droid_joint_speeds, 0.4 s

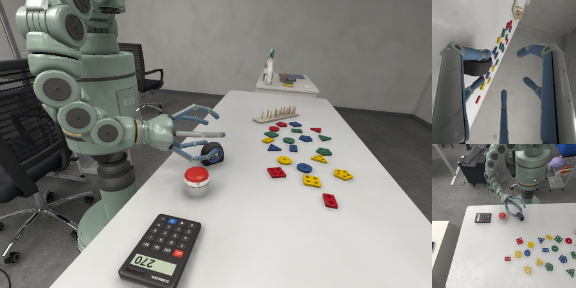R joints 25 29 29 19 50 29 -130, 489 -115 103, 70 69 -21, 53 -30 79, 91, tips 0 -52 191, 49 -16 191, 30 42 191, -30 42 191, -50 -16 191. Torso joints 161. Camera 638 -682 365, -21 87 -45, 97 25 4

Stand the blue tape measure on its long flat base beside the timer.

[0.36, -0.19, 0.02, 0.10, -0.49, -0.09, 0.25, 0.42, 0.000, -0.024, 0.001, 0.023, -0.007, 0.000, 0.016, 0.021, 0.001, -0.016, 0.020, 0.000, -0.021, -0.007, -0.001, -0.001]
